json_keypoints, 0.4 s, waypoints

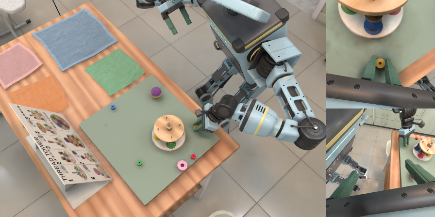R 326 -61 275, -21 74 -64, 83 48 28, 110. L 425 302 39, 42 -22 -88, -47 -88 0, 20. Base. Camera 816 772 1202, -22 -46 -86, -90 43 0
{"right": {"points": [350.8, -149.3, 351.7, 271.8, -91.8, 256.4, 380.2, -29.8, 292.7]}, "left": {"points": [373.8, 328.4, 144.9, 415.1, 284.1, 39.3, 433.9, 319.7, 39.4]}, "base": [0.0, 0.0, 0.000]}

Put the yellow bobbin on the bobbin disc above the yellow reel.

{"left": {"points": [375.9, 325.8, 163.9, 419.9, 286.4, 58.3, 433.7, 313.1, 58.4]}}
